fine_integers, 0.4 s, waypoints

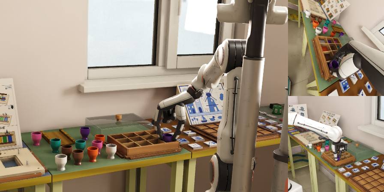R 477 -215 840, 3 6 -100, 90 43 5, 32, tips 21 37 177, 34 91 179, 9 91 178, -14 61 79, -31 59 72. Base. Camera -564 1143 1382, 64 -74 -22, -75 -66 4
47682,-21527,84003,-16701,-26465,-1025,3236,2098,3749,17661,3447,9139,17893,894,9090,17815,-1399,6084,7949,-3105,5934,7203,0,0,0

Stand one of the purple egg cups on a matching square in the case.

47665,-21514,84806,-16700,-26463,-1015,4311,2139,3011,17643,3416,9914,17850,894,9860,17767,-1408,6102,8136,-3028,5834,7403,12,19,0
